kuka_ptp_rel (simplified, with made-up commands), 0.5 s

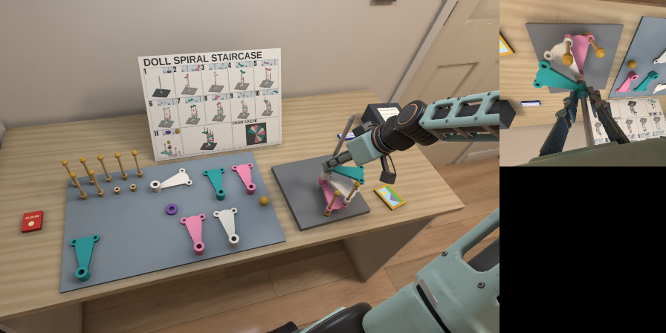R joints 91 45 45 112 -14 21 -52, 410 -363 142, 46 5 -89, -10 100 0, 25. Torso joints 366. Base. Camera 62 152 770, 52 -37 -77, -47 -88 10

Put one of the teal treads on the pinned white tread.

PTP_REL {A1 -0.63, A2 0.96, A3 -0.85, A4 -0.06, A5 -0.45, A6 -0.97, A7 -0.02}
GRIP(19.9)
